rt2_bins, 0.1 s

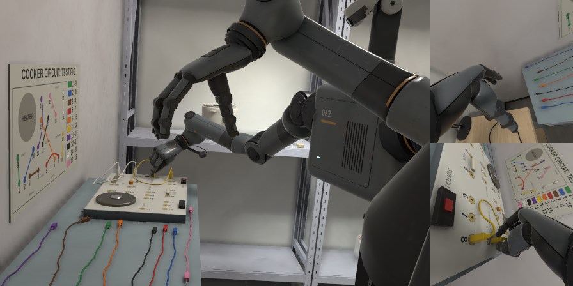R 365 -787 57, 44 -31 -84, 81 55 22, 0, tips 12 35 123, 25 59 125, 6 45 63, -14 42 56. L 547 184 372, 0 0 -100, -100 0 0, 96, tips 17 13 122, 29 -106 123, 6 -107 125, -18 -107 121. Base. Camera 769 811 468, -37 -91 -17, -93 36 8

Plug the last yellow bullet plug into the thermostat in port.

0 128 128 128 128 128 128 239 129 127 128 128 130 128 128 128 130 128 128 130 128 128 128 128 128 128 0 128 128 128 128 128 128 128 128 128 128 128 128 128 128 128
